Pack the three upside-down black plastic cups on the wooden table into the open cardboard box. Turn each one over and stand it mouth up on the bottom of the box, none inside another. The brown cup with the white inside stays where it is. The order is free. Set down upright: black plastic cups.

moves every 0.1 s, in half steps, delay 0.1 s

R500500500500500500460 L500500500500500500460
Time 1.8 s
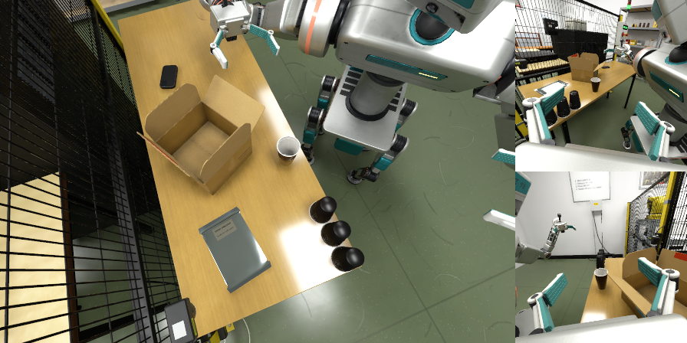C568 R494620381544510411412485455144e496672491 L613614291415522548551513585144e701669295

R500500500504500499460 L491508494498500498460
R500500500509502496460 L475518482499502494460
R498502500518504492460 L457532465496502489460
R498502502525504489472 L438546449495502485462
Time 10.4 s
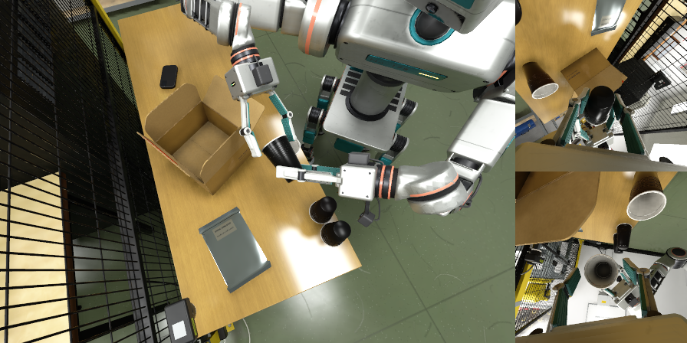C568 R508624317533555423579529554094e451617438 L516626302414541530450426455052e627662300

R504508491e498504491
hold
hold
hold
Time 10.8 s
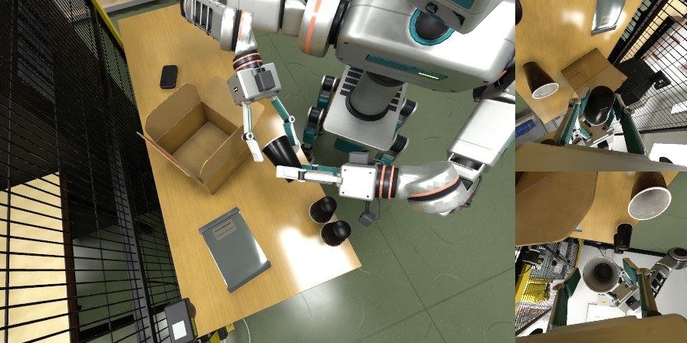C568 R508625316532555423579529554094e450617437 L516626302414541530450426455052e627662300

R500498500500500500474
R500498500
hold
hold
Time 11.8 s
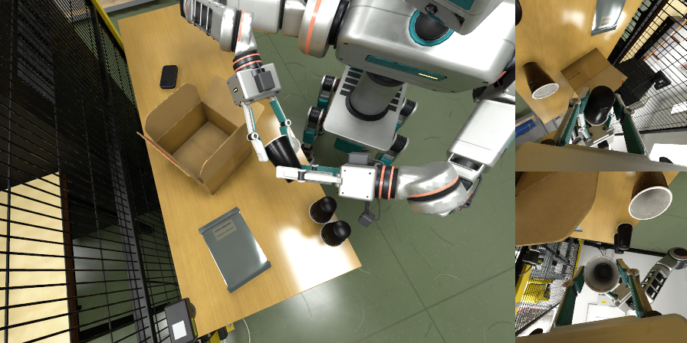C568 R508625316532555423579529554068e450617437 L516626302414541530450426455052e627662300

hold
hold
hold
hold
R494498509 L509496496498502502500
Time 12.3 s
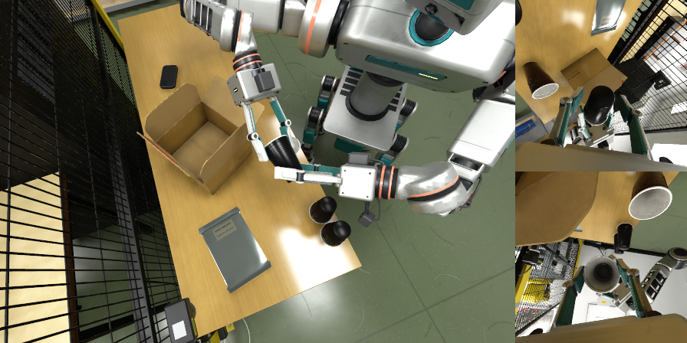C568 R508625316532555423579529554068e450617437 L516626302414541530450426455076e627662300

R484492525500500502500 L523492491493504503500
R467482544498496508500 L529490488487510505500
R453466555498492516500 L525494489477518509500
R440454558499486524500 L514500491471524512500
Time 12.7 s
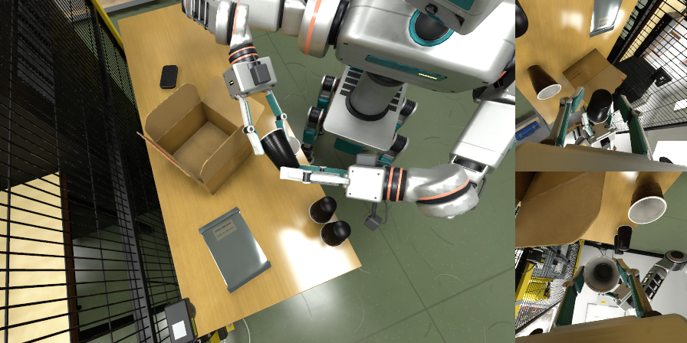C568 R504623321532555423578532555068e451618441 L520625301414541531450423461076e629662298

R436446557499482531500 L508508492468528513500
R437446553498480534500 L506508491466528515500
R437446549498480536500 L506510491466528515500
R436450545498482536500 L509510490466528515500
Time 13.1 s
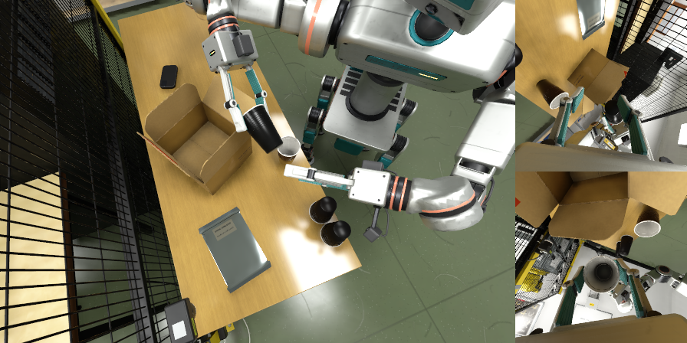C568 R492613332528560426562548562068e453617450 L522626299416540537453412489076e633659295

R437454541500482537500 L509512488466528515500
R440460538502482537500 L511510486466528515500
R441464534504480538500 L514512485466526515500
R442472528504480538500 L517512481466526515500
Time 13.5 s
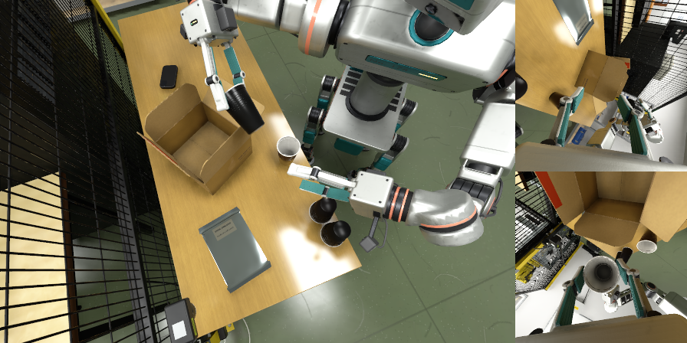C568 R481605339523566428542560568068e453615450 L524628297420542543461409515076e636656292

R443480524506480536500 L519512480466526515500
R445490518506482536500 L521512478464526514500
R447500515510482537500 L524514477464526514500
R449512509512482536500e495492476 L524514475464526514500e517484489
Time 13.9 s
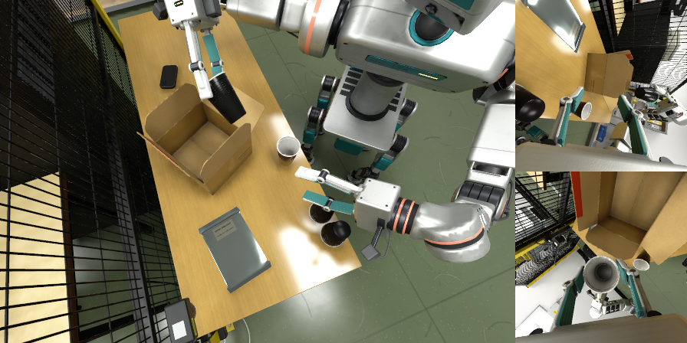C568 R471603342516572433520564574068e453613448 L527631293423544546474412540076e639653289

R452522501514484536500 L527512473466526515500
R454534496515484534500 L529514472466526515500
R457542490517484535500 L531516470466526515500
R460548487519486533500 L532516468463526516500
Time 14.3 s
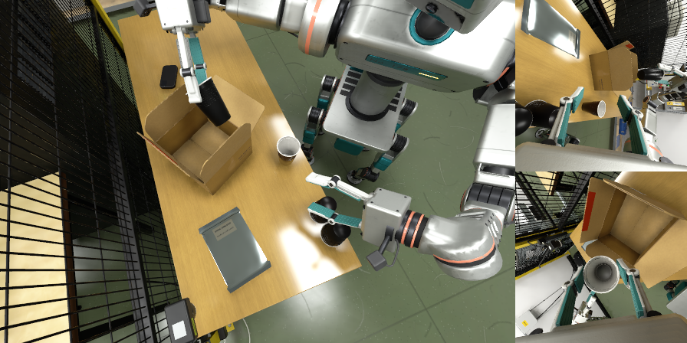C568 R464607343508579440501561580068e452612445 L531633289426547548488420559076e642651288

R461552483521486534500 L532514468463526516500
R461556481521486534500 L534516467464526514500
R464556479523486534500 L536518467466526515500
R466556478523488532500 L536518467466526515500
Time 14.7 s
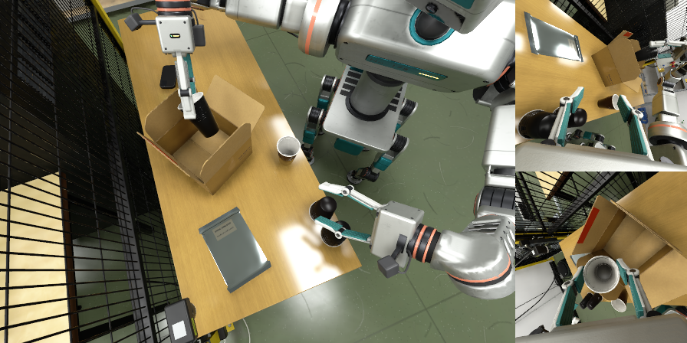C568 R456617339494587451480547586068e452609439 L538636283429551549508437577076e648647284

R468550478523488532500 L536520467466528515500
R467542482524488530500e501490459 L536520467466528515500
R468532487524488530500 L538524468464528514500
R470520489526488531500 L538526468466526515500
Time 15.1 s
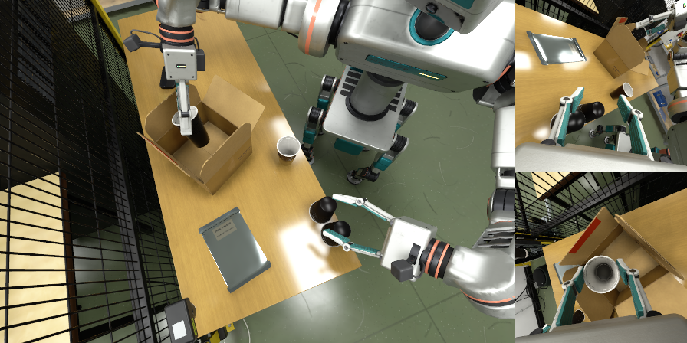C568 R450625336481591464466529590068e451607432 L545639277432555549527456586076e653644282

R469508493526488531500 L538528470466526515500
R472496498526488531500 L538528470466528515500
R473494502525490526500 L537532472466528515500
R479502503520492521500 L537534474466528513500
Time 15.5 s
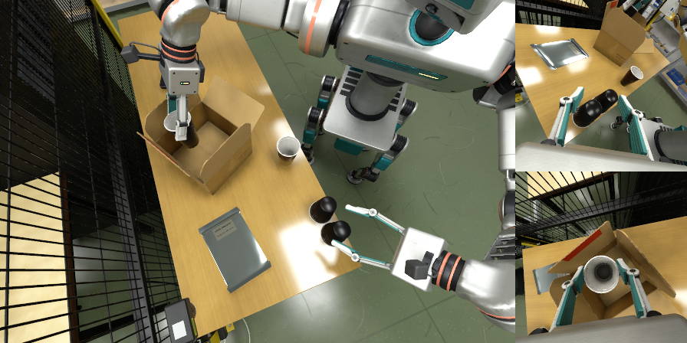C568 R445626335467591476456508590068e453601426 L551644272435559548544478587076e658642281

R487520501511496513500 L534538477469528511500
R494528501505498507500 L529536482471526510500
L523532487477520509500
L516522491484514507500
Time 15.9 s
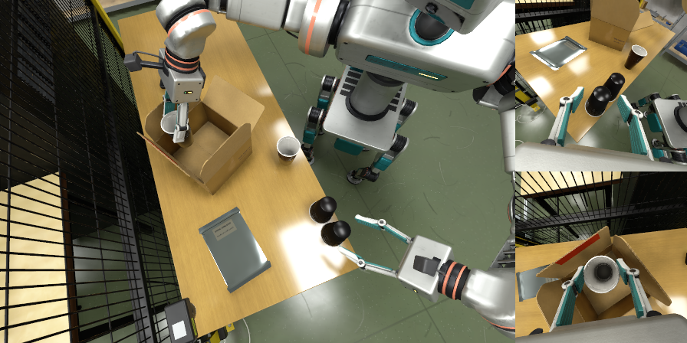C568 R443629335462590480454500589068e453601425 L557651268438563547558497581076e662642280

L509512496
hold
hold
hold
R498522500 L490512510
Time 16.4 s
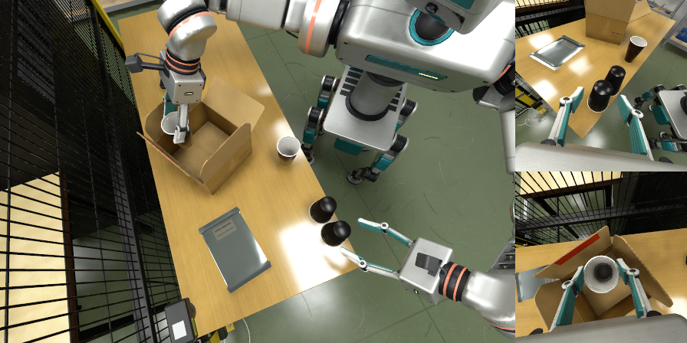C568 R444629335462590480454500589068e453601425 L558652268439564547561500579076e663642280

R494544499 L477524521
R494576499 L467536529e479532512
R495592497 L465538529
R498594498500498500500 L472532524
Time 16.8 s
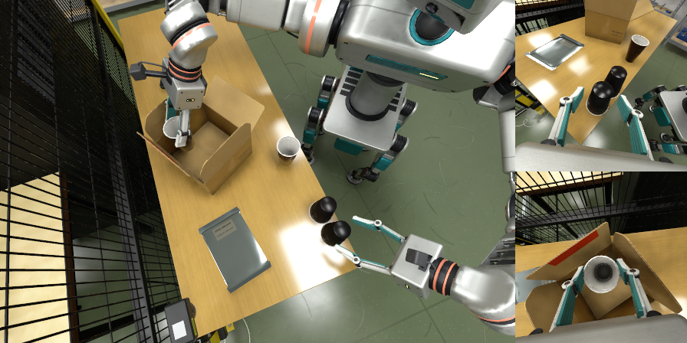C568 R443638335462590480454500589068e452606427 L554657271439564547561500579076e660646282

R500588500 L478524517
R500572500 L485516511
R500554500500500500500 L492510508500500500476
R500534500 L497504503
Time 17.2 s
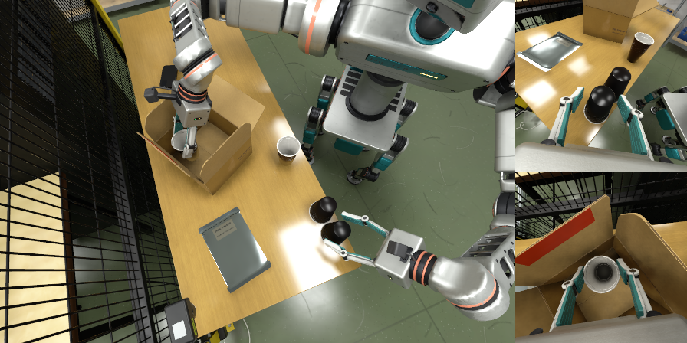C568 R442653334462590480454500589068e451611429 L550661274439564547561500579076e659649283

R502520500
R500510500
hold
hold
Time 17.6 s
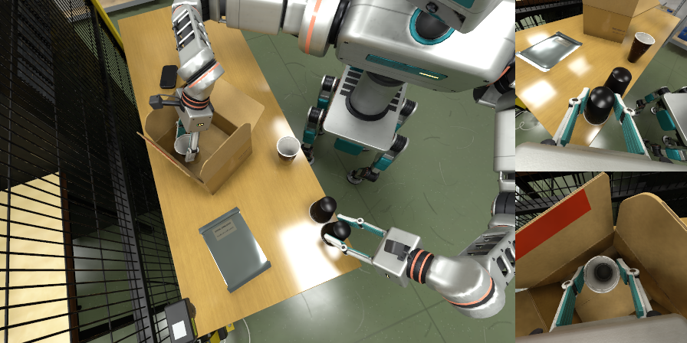C568 R443656335462590480454500589068e451611429 L550661274439564547561500579052e659649283

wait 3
R500502500
R500506500500500500512
hold
hold
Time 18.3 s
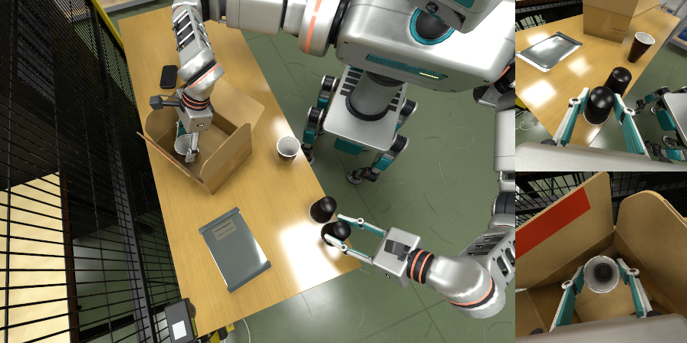C568 R443657335462590480454500589068e451611429 L550661274439564547561500579052e659649283

hold
R500498500 L500498500
R500486500 L501482496
R500472500 L502462490500498498500
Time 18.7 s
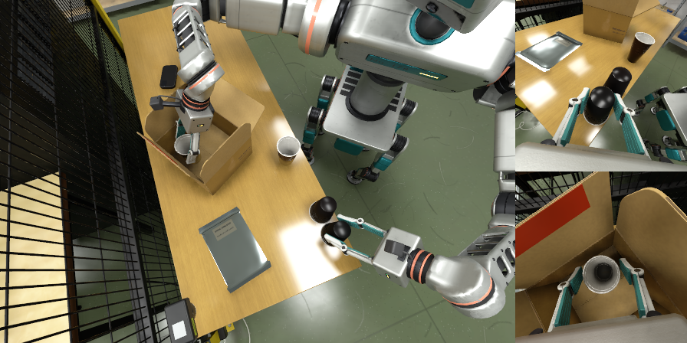C568 R442657335462590480454500589080e451611429 L550661274439564547561500579052e659649282

R500462500 L503442478507492495500
R502458500 L502434466516484491500
R502454498498500500500e502490492 L495444458523476489500
R507444495497502497500 L491458459528470486500
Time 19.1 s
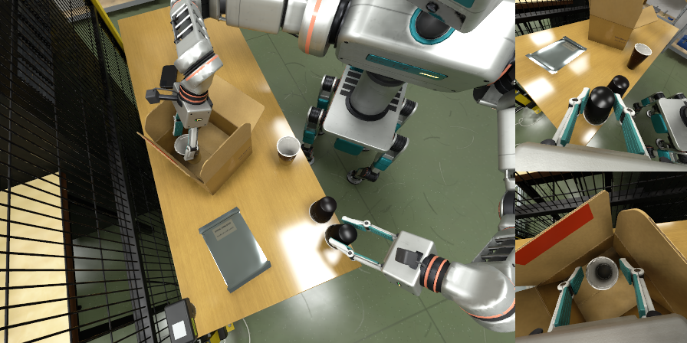C568 R443649335462590480454500589080e451609428 L550650269438563547554491584052e656641281

R516434493491506494500 L485468466530468484500
R527426488486508491500 L483472474532468485500
R538428484480510489500 L481476483534470485500
R545438482476512486500 L477480491534470485500
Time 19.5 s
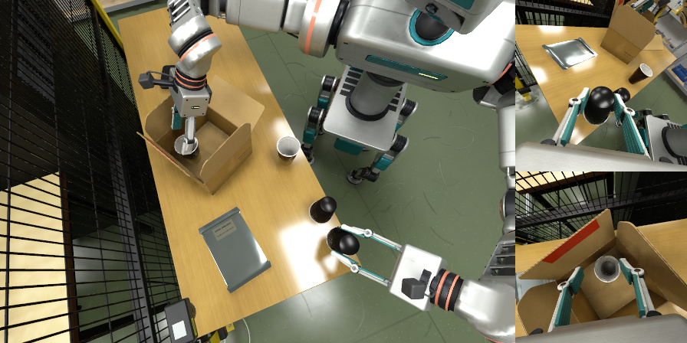C568 R446639333464590475457507590080e451606428 L548645264435560547538473588052e653638281

R548448480474512486500 L476482497536470486500
R547452482473512484500 L473482502536472486500
R549454482473510484500 L473482508537474484500
R549456482473510484500e500510502 L471482510537474484500
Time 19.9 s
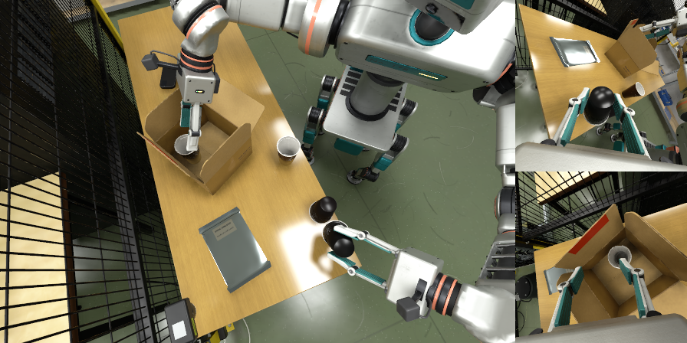C568 R454629330470588464465525590080e452605428 L544642264432556548519450585052e649637282

R551456483473510484500 L470484514537474484500
R553454483473508482500 L469484518538474486500
R553450483473508482500 L469484520538474486500e478518514
R555448486473506482500 L468482523538474486500
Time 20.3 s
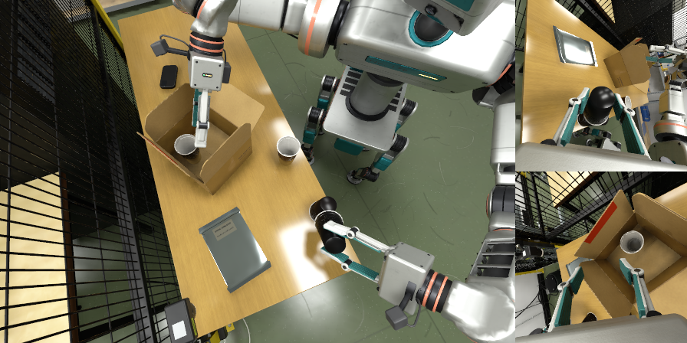C568 R463621327476584451474543587080e452606428 L538639266430551549501431572052e645637283

R558448487473504482500 L468482525538474486500
R558448489473502482500e500506500 L468486525538476486500
R560444489474500480500 L466486525538476486500
R561438491474500480500 L468486525538476486500
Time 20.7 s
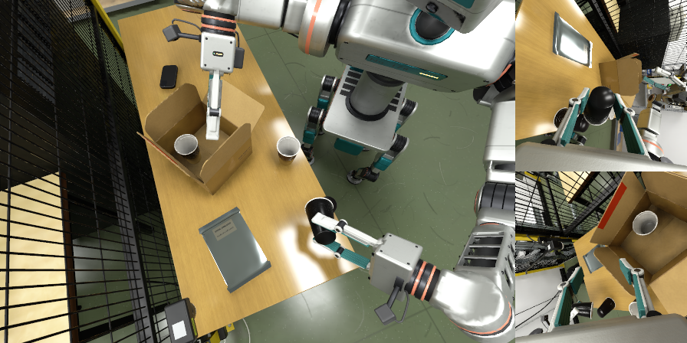C568 R475611324485577438483560578080e452606429 L532636271426545550482416551052e641642285

R565434494474498480500 L467484529538476486500
R565434494474496480514 L469484528540476487500
R563438494476494478500 L467486527540474487500
R563440494476494478500e501504496 L467488527540474485500
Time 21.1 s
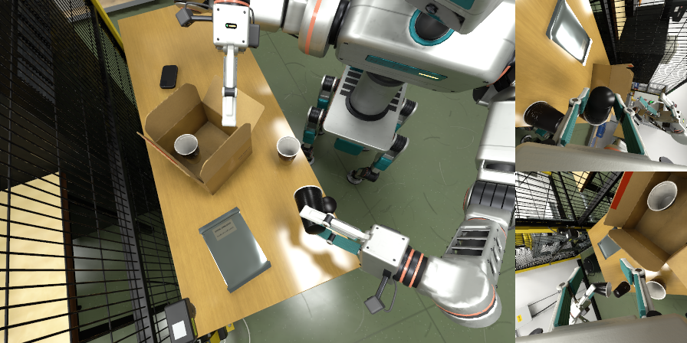C568 R486599323495567426490573568094e452605429 L526633276422540549469408525052e638646288

R563446494477494476500e499506494 L469486528538476486500
R561454491479496475500e497508493 L471484526538476486500
R551478485484498472500e497514493 L471488526538476486500
R540504478490500471500 L470490524540476485500
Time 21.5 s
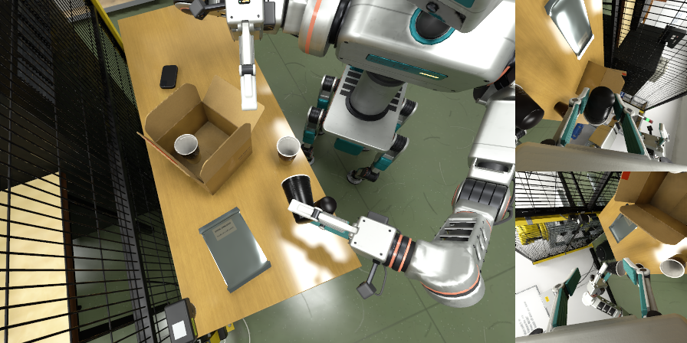C568 R496591323504559419499581559094e452605428 L521631280419536546460408502052e635649290

R525534471498502471500 L472488524540476487500e477530521
R509558469505506470500 L471488526538476486500
R497576467510508474500 L474492523538474486500
R490580465513508478500 L475492519538474484500
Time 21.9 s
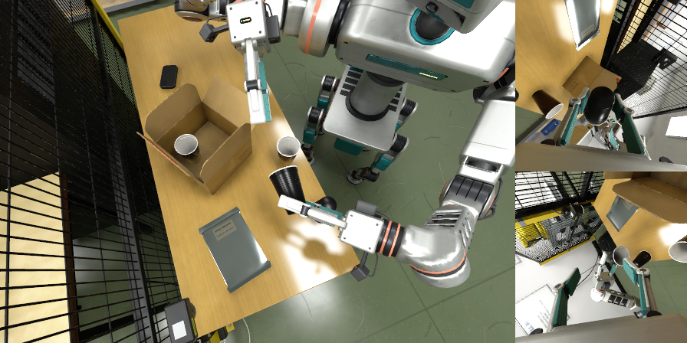C568 R500600317513557419517579559094e451610426 L516629285415533541453417471052e631655294

R491572469512506482500 L480490518538474484500
R490562471509506486500 L482490516538476486500
R493550476506504491500 L485496513538476486500
R497534479 L488498509536478486500
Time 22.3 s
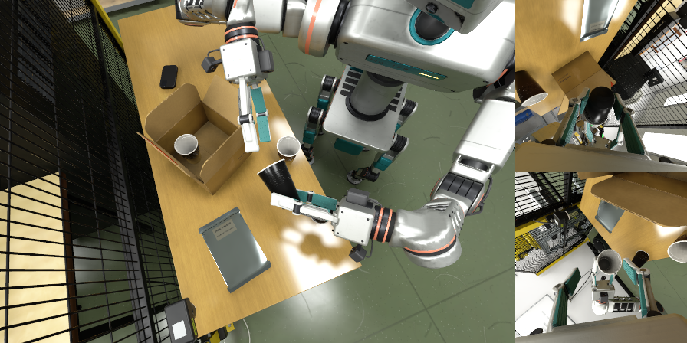C568 R498611311516561422526573563094e450613425 L512628288412531536453431445052e628658297

R501518486 L490496506529482488500
L495498503523486491500
L498500500513490495500
hold
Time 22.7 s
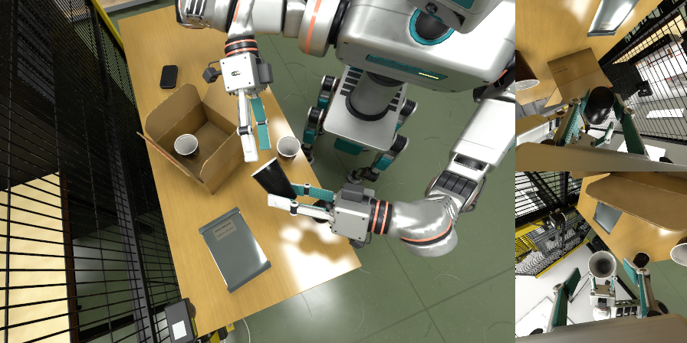C568 R498613310516561423526573563094e450614424 L511627288411532532455444431052e627660299

L500500500
hold
hold
R503510486
R506522473
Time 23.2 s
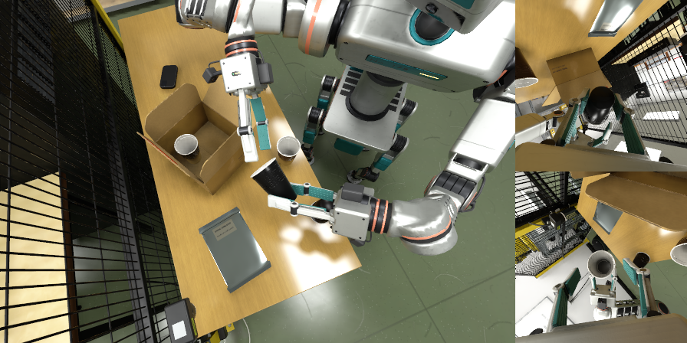C568 R498614309516561422526573563094e450614424 L511627288411532532456444430052e627660299

R509532459
R510532457
R506526464
R506520473
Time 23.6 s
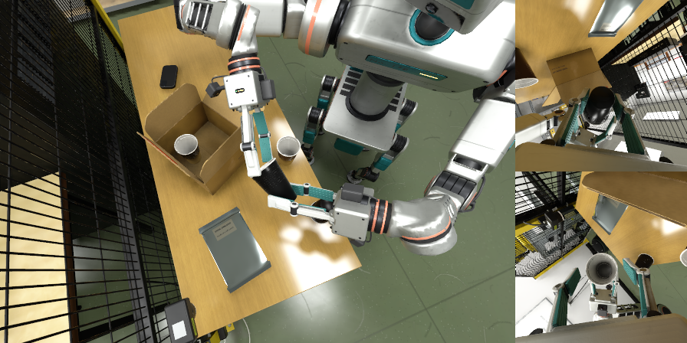C568 R500619302516561423526573563094e451615418 L511627288411532532455444430052e627660299

R504514482
R502508490
hold
hold
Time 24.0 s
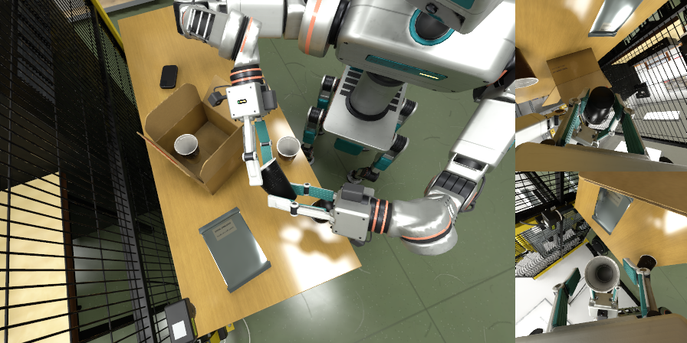C568 R500621300516561423526573563094e451615417 L511627288411532532456444430052e627660299

hold
R500500500500500500474
hold
hold
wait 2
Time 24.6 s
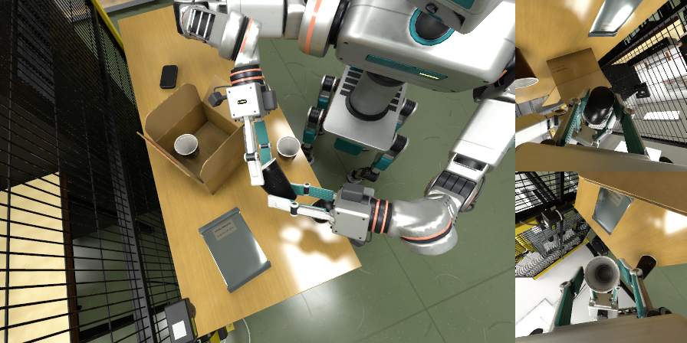C568 R500621300516561423526573563068e451615417 L511627288411532532456444430052e627660299

hold
hold
hold
L500500500500500500524
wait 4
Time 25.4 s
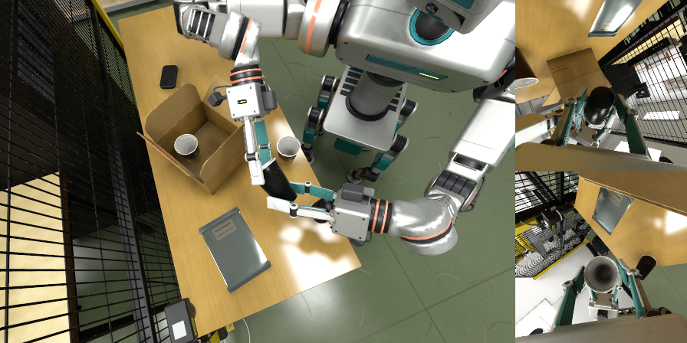C568 R500621300516561423526573563068e451615417 L511627288411532532456444430075e627660299

hold
R492494508 L509498498498502500500
R476484525500498502500 L522494493494504501500
R460470542498490508500 L531492491483508502500
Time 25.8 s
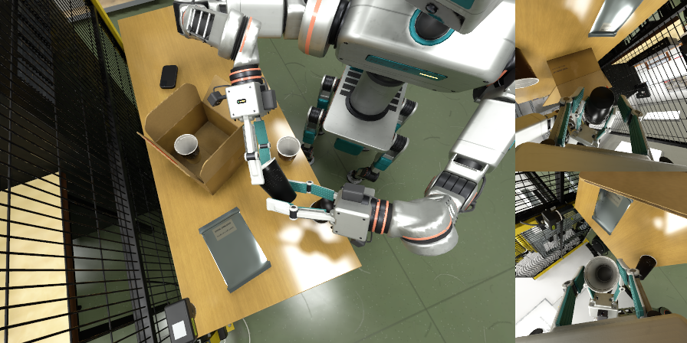C568 R500620301516561423526573563068e451615417 L512627288411532532455444431076e627660299

R447458554494478515500 L526496494472512506500e518492486
R440454556491470523500 L516502500464516506500
R439456554490464526500 L508510500459518507500
R444458549489464528500 L506510501457520507500
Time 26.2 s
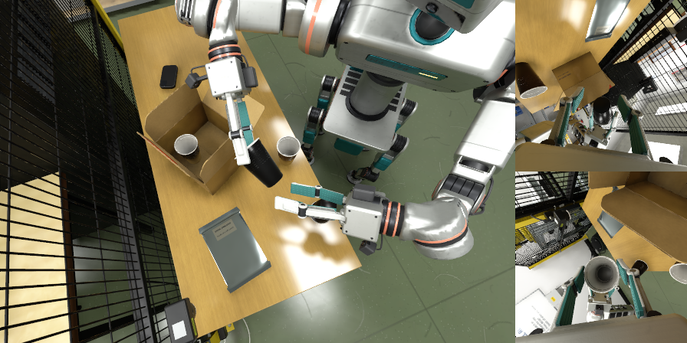C568 R490613309520560423510577563068e450615427 L516627287412535533452431445076e631659296

R449460546489462528500 L508510502457520507500
R449462544489464528500 L510510502457520507500
R449464542489464528500 L512512503457520507500
R452468540489464530500e502504517 L514510503457520507500
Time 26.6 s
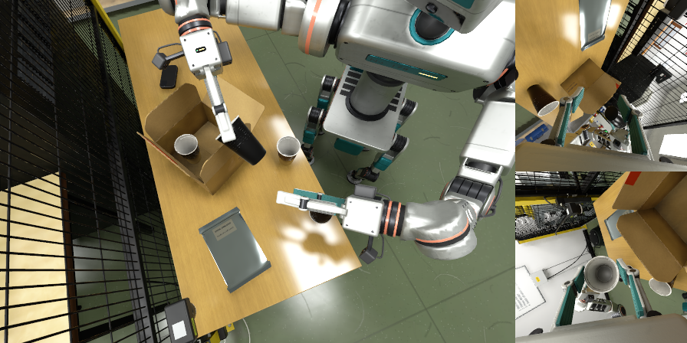C568 R481606318527559424483581557068e451614436 L517629288415540533451418471076e633655293

R452472540489462530500 L516512500457520507500
R452480540489464530500 L518512500459520507500
R454484541489464530500 L520512501459522507500
R456490539491466531500 L522512501459522507500
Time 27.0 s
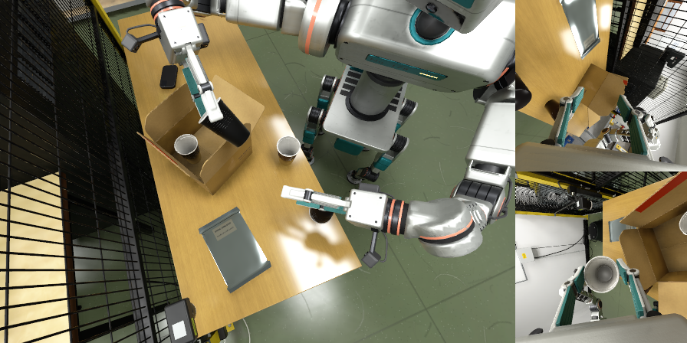C568 R472602325533559426457579544068e451615439 L520631288417545533452412499076e637653291

R459496536490464533500 L525512499457522507500
R460506532490466533500 L527514498457520507500e523494487
R462514530490466533500 L529514498457520507500
R467522527492466533500 L529514498460522505500
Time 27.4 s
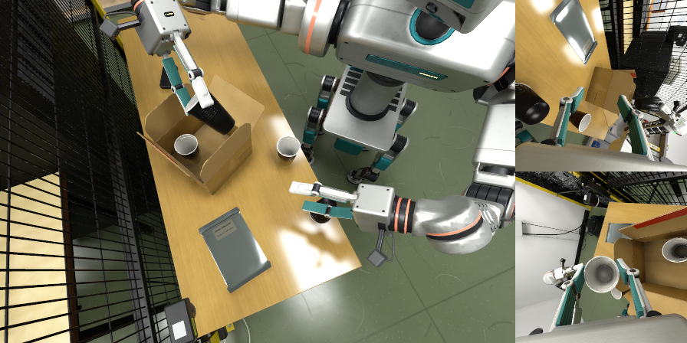C568 R464602332537562431432569526068e451615442 L525633288419550530459414531076e643652288

R472526522492466535500 L531514499460522505500
R478530515494466536500 L533514499460522505500
R483534511496468534500 L533516499458522505500
R489534504498468534500 L533516499458522505500
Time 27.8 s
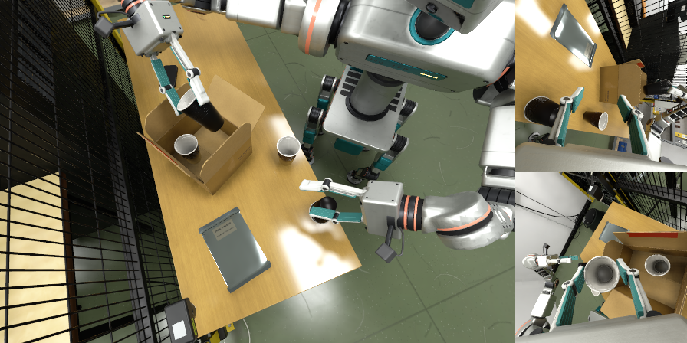C568 R460607335537567436416554507068e451615442 L531636288421555528467425557076e649650285

R494536499498466534500 L533516497458522505500
R499534494500466535500 L535518500460522505500
R505534489501466533500e496498470 L535518498460522505500
R507532485503466533500 L535522498460524505500
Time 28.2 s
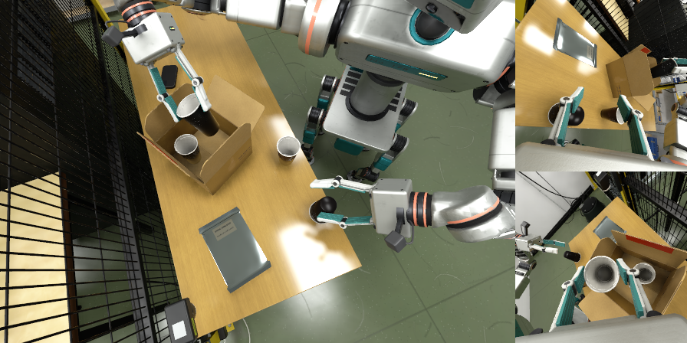C568 R459612335536573442408537491068e451614440 L536638287422558524477439576076e654649284

R508532481503466533500 L535522498460524505500
R511532480503466533500 L537522500460524505500
R514532476503466533500 L536524502460524505500
R516534477503466533500 L536528502460524505500
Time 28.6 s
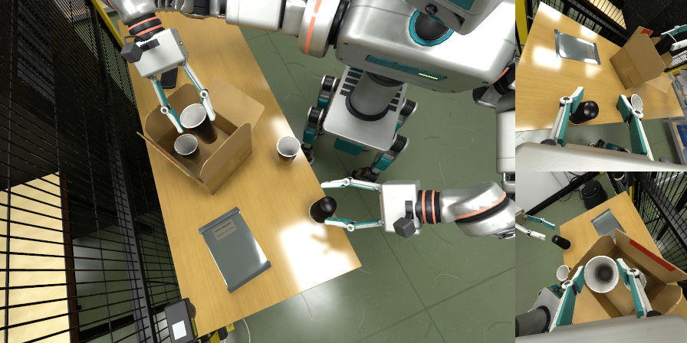C568 R461619331531581451406516469068e451612433 L543643287424562519493462592076e663649282

R516540475503468531500 L535530500460524505500
R513544480502472525500 L536532502460522503500e543510502
R509546486502482517500e499510487 L534532504460522503500
R504542493500490510500 L530530505465520502500
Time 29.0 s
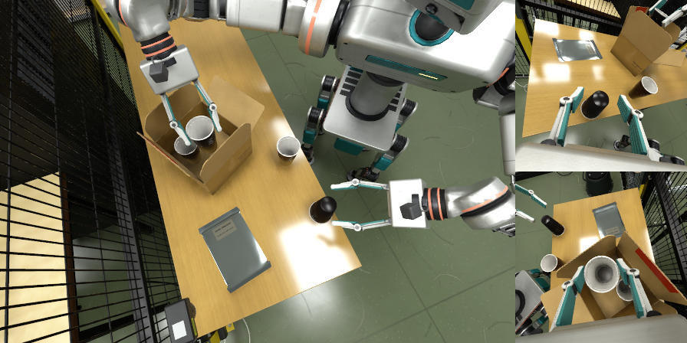C568 R463626327525587457412502453068e451611429 L550648288424564514507487599076e671651282

L524528501473518502500
L516520502484512500500
R500500500500500500500 L508510502492506500500
hold
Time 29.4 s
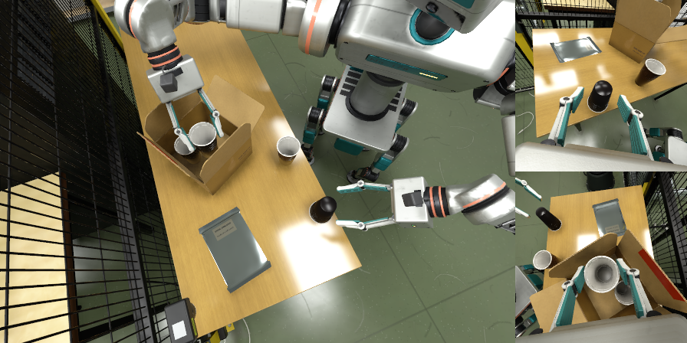C568 R464629327524587457413500451068e450613429 L553652288425565512515500599076e676652282

R500502500
hold
hold
hold
R500520500 L485512503
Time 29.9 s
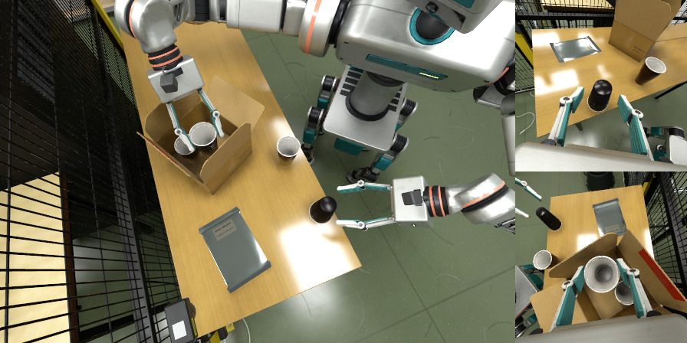C568 R464629327524587457413500451068e450613429 L553652288425565512515500599076e676652282

R502544500 L472526506
R500572500 L459538509
R500588500 L455538510
R502592500 L462530506
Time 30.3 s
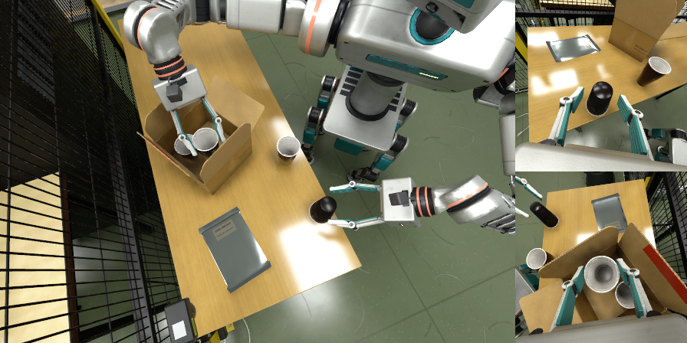C568 R464638327524587457413500451068e450615431 L548657289425565512515500599076e673653283

R502588500 L472524506
R500570500 L483516502
R500552500e501500513 L489508502500500500476
R500532500
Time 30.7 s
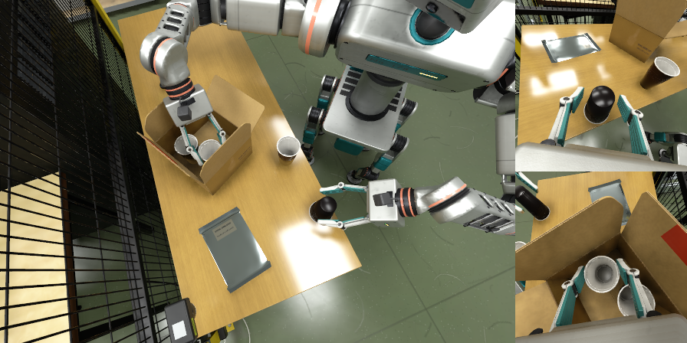C568 R464653327524587457413500451068e450619436 L543661290425565512515500599076e668656284

R500520500
R500510500500502500500 L500502500
L500502500
hold
